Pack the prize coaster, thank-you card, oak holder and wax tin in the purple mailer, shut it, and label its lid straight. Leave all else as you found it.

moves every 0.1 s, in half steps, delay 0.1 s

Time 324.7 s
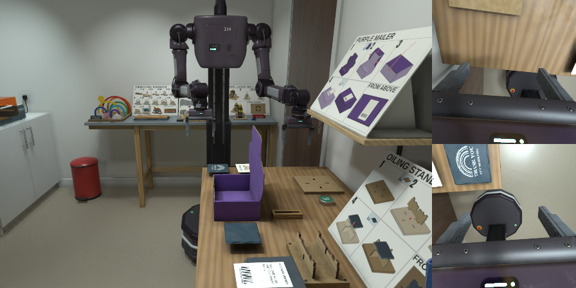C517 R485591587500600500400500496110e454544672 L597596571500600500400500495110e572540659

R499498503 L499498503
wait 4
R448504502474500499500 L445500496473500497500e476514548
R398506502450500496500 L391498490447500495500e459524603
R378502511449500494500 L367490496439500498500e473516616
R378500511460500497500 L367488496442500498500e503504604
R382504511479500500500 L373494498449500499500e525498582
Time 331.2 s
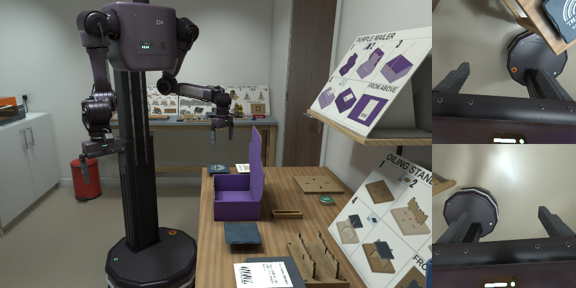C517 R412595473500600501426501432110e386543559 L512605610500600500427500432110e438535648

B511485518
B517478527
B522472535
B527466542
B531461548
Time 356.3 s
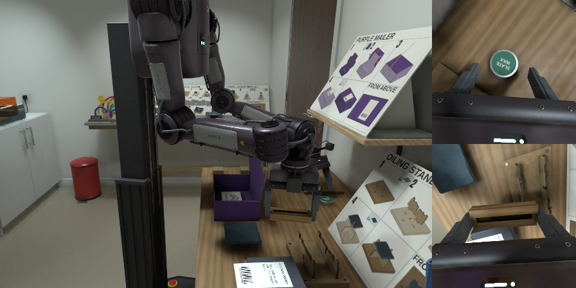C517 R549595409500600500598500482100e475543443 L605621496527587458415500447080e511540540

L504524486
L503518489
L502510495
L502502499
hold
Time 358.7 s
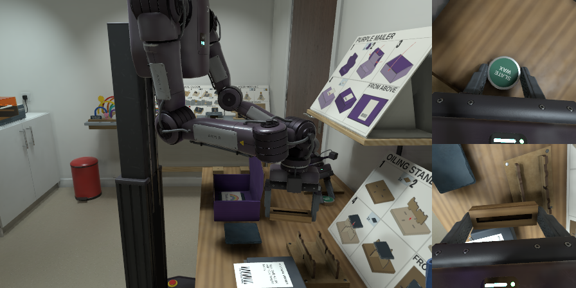C517 R549595409500600500598500482100e475543443 L607627493527587458415500447052e517538539

L496498500
hold
hold
hold
L494466506
L489434513500500496500e454516503
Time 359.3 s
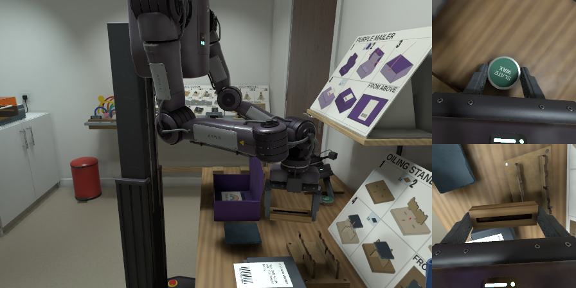C517 R549595409500600500598500482100e475543443 L606627493526587458415500447052e516538539

L482418529496504477500e419524515
L471414542493510458500
L455426559494512453500
L446442571495512459500
L438454578498514476500
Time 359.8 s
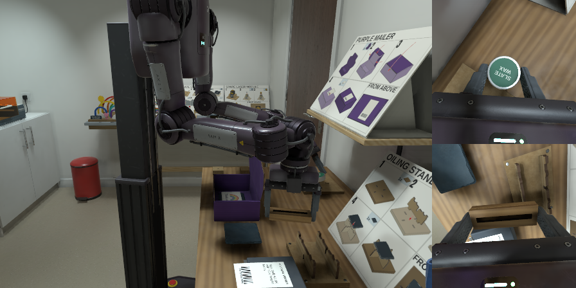C517 R549595409500600500598500482100e475543443 L597605507549573452416525453052e487544550

L435462580502514495500
L430466580506512515500
L428470580507512533500
L427472575508514543500e550488568
L435476568509512545500e568476588
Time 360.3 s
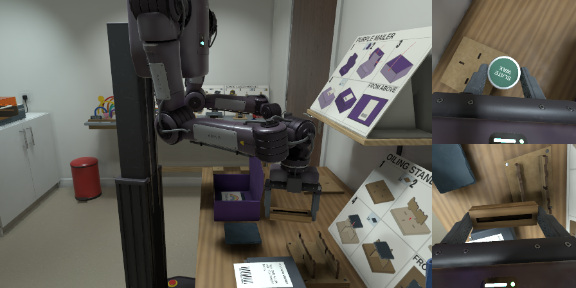C517 R549595409500600500598500482100e475543443 L581596526534580450409516463052e480541561

L461486545507506533500e553478566
L485494518
hold
hold
hold
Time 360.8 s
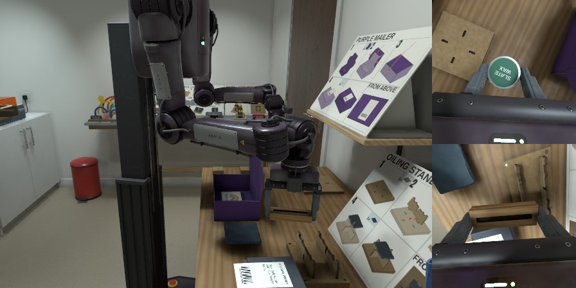C517 R549595409500600500598500482100e475543443 L574594534516587453406500467052e490538574

hold
B497500502
B488499506
B475498512
B463497519
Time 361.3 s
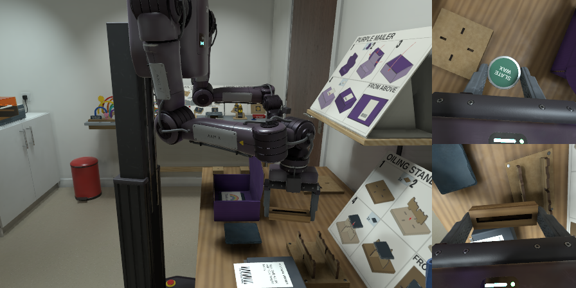C517 R548596411499600500599501483100e473543443 L572594536517587453406500466052e487538574

B452496524
B444495527
B440494529
B440494531
B442495530
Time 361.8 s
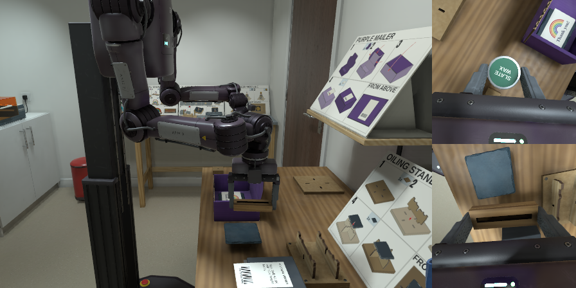C517 R522595423500600500600500495100e445543447 L531593550523586455410500455052e443538579

B446495528
B453495524
B462497519
B474498513
B487499507
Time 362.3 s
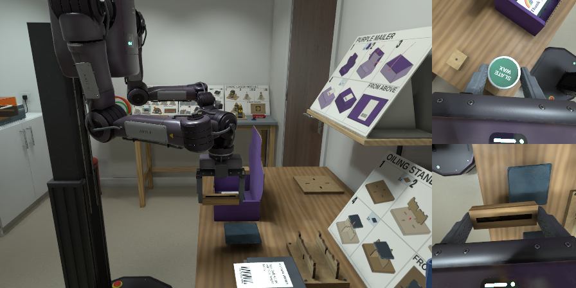C517 R504595430500600500600500503100e426543447 L503593558526586457415501448052e413538579

hold
hold
hold
hold
hold
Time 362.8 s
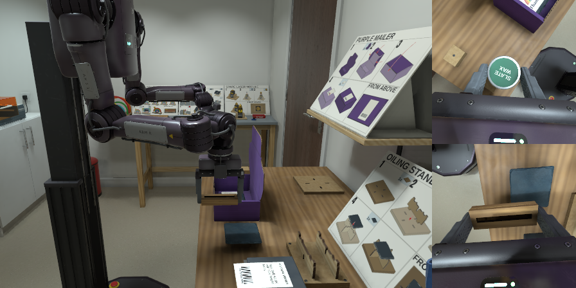C517 R505595431499600500600501503100e425543448 L504594558526587457415500448052e412538579

hold
hold
hold
hold
hold
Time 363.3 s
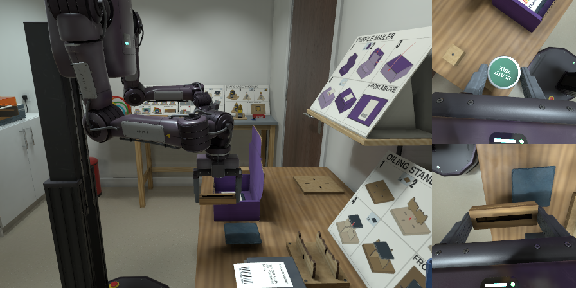C517 R504595431500600500600500503100e425543448 L503594558526587457415500448052e412538579

Re510498506 L495498498
R495498498e517498509
R501498513501510493500
R512502542503530477500
R520502564506546467500
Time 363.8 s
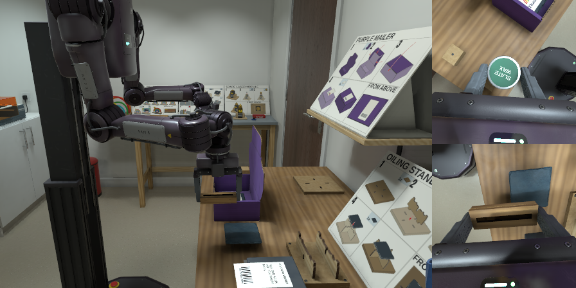C517 R505595433505600500600495497100e425543448 L502594558526587457415500448052e411538579

R518504582513552465500
R518504593518556467500
R517506603523562471500
R518506614527570478500
R518506618526574493500
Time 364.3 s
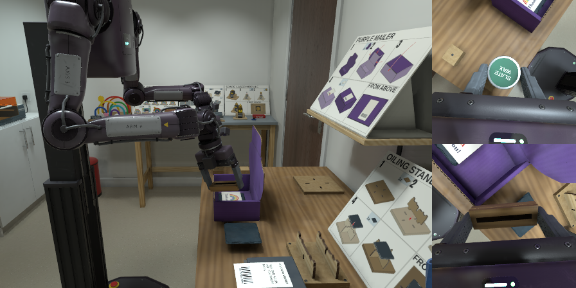C517 R511597458533594501578473444100e415540414 L502593558526587458415500448052e411538579

R515508617525574509500
R511508613522572522500
R505508607517570534500
R502518593511562540500
R498534574505552538500
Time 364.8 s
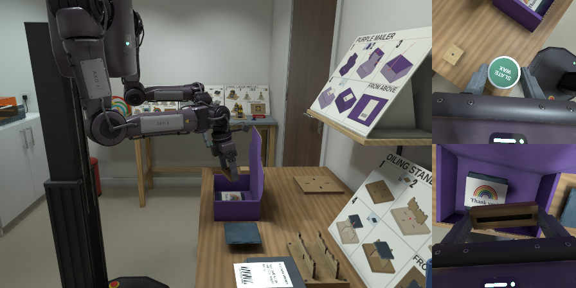C517 R516600489516599500524496403100e430543434 L502594558526587457415500448052e411538579

R497532548501536527500
R496514518501516511500
hold
hold
hold
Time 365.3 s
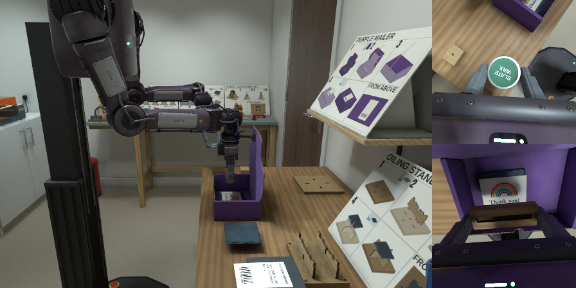C517 R516605498500600500502500400100e438540450 L502594558526587457415500448052e411538579

R500500500500500500500
R500504500
R499528498500502500500 L500498500
R495556496
R493570495e516494500
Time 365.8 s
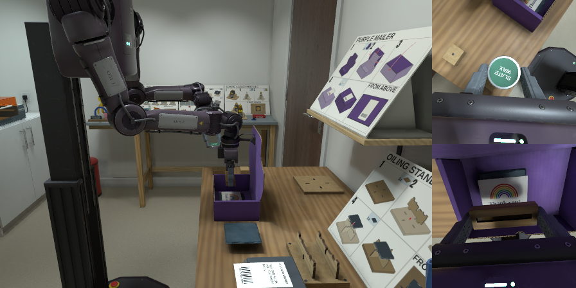C517 R516612498499600500501500400100e439540451 L502594558526587457415500448052e411538579

R492568498e523494496
R495552498e522494499
R496534497502500499510e519494501
R498520497e514494501
R499510498
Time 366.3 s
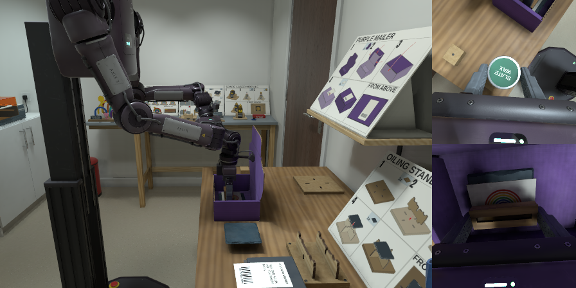C517 R515625497500600500501500400100e444538450 L502594558526587457415500448052e411538579

hold
hold
hold
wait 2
R496492497
R496460497
